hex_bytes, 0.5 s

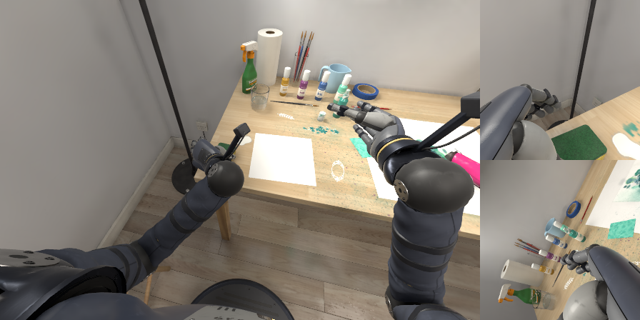R 236 248 353, -53 7 84, 81 32 48, 96, tips 15 -12 123, 21 106 124, 4 106 125, -13 107 122, -28 104 102. L -68 435 401, 23 72 66, 87 14 -46, 88, tips 15 4 125, 21 -98 126, 4 -98 125, -12 -99 122, -28 -98 106. Camera 528, 0 77 64, 100 0 0

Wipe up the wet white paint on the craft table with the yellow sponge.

80080080080080080000080080080080080080080080080080080080080080080079F7BEB6B80080080021D8007D78018008147FE80080B8008018227FF80381F810
